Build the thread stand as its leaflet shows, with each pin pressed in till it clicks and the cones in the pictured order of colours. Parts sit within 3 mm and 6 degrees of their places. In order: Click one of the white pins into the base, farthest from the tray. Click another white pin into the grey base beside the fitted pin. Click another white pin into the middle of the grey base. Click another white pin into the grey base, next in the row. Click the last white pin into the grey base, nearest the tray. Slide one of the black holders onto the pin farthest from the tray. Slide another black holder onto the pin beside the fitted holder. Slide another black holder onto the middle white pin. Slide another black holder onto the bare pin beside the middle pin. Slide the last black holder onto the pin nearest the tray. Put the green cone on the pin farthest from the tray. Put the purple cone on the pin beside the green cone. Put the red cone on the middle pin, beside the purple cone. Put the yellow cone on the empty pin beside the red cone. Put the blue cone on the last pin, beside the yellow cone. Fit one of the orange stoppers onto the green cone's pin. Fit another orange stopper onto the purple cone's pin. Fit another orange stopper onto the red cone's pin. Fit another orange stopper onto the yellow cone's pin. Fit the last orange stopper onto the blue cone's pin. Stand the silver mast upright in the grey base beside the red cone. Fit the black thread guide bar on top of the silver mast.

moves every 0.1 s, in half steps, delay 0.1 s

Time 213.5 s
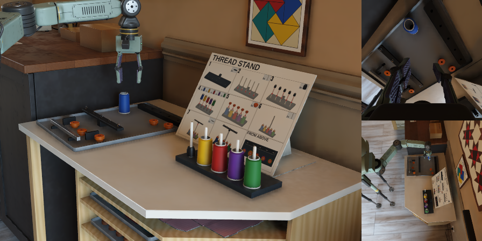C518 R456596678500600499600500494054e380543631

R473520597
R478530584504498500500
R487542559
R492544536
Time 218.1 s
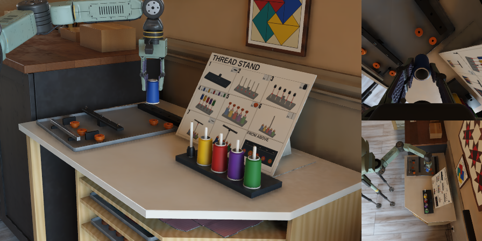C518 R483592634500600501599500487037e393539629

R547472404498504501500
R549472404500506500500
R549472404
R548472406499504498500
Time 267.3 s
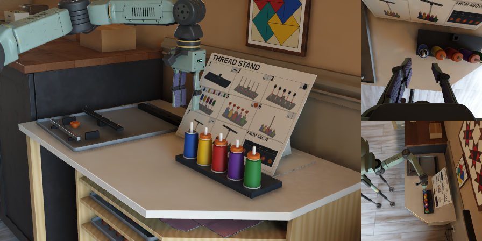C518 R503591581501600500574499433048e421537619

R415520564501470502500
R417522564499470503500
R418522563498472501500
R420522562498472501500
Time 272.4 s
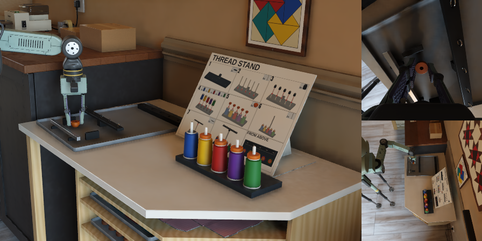C518 R414625649500600500597500523028e330553618

R543442468500504500500
R564448456498508501500
R574456450498510501500
R578464443500514500500
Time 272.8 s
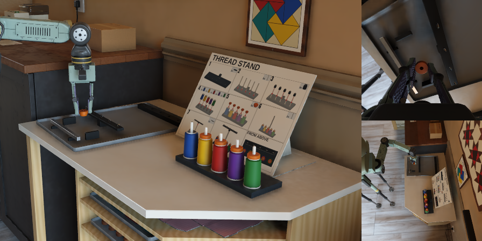C518 R427613640500600500598500518028e338547622

R581466442500516500500
R581468442500516500500
R581468442499518498500
R578468443499518498500
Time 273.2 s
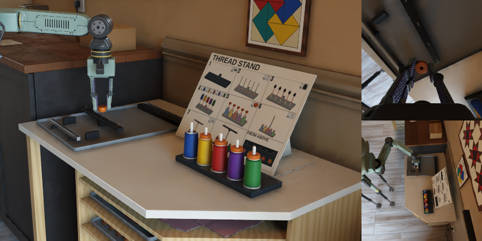C518 R445606627500600501600500505028e355542627

R578468443500516500500
R582466444500516500500
R581466442500516500500
R579466443499518498500
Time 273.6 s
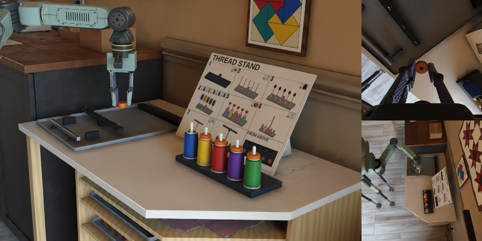C518 R463599615499600501600501493028e374538630

R578468443499518498500
R578468445499516498500
R581466442500516500500
R579468443500518500500
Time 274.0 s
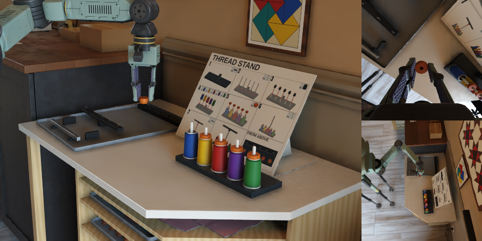C518 R480591602499600500598501480028e394535628

R579468443499518498500
R579468443499516498500
R578468445502514499500
R577472446502512499500
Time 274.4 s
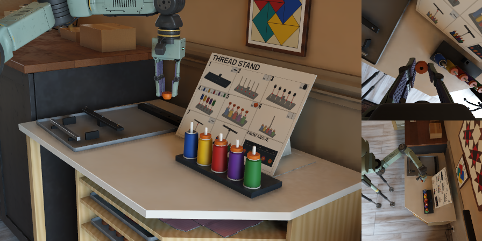C518 R498584590499600500595501468028e414532620

R573482448499508498500
R558500459499504498500
R540524471501502497500
R522538486
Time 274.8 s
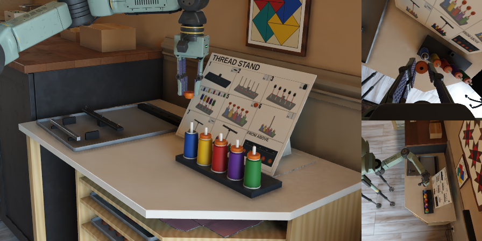C518 R511584580499600500593501464028e427532613

R508538494
R502524499
R498510501
hold
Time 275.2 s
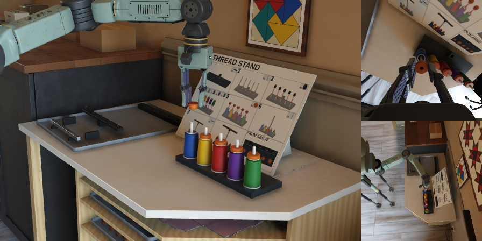C518 R512589580500600500593500464028e428535613

hold
R500500500
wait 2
R498518496
R498534495
R498538496
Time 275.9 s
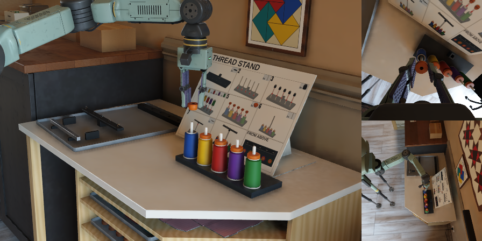C518 R512592579500600500593500464028e428536614

R497532499
R497528499
R500526500
R500524500
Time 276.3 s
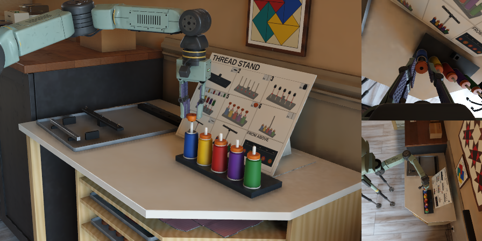C518 R511599579500600500593500464028e428539614

R500524500
R500524500
R500524500
R500522500
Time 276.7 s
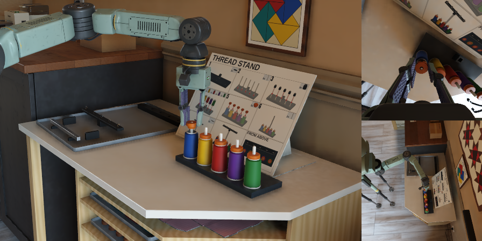C518 R511604579500600500593500464028e428542615

R500520500
R500514500
hold
hold
